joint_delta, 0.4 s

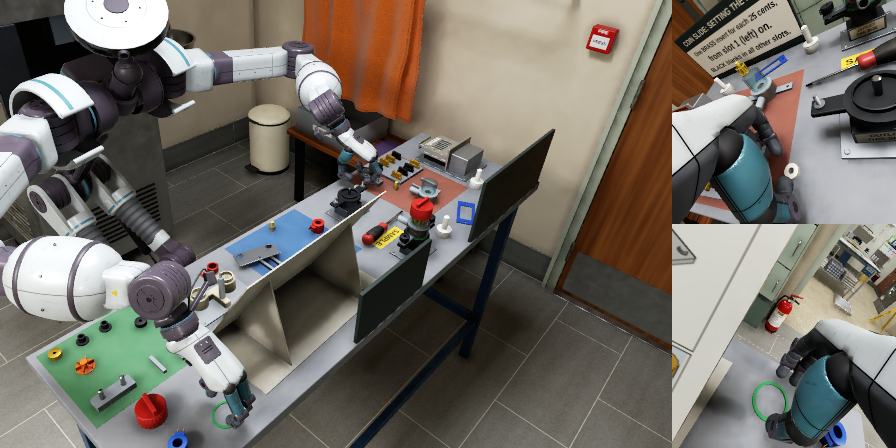R joints 124 67 -88 87 68 -62 39, 859 -524 43, 0 0 -100, 97 -23 0, 50, tips 22 23 153, 34 93 155, 9 93 154. L joints 115 67 -80 120 53 -81 71, 723 324 23, 0 1 -100, -96 -29 0, 17, tips 24 -32 133, 26 -85 135, 8 -54 92. Torso joints 324. Base. Camera 1272 -976 915, -34 72 -60, 88 47 6

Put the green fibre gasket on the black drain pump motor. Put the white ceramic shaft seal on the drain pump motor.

R479496494499488522513493t500505500i500495500m500495500 L483496484495478523516495t500495500i500505500m500500500 T503 B500500500
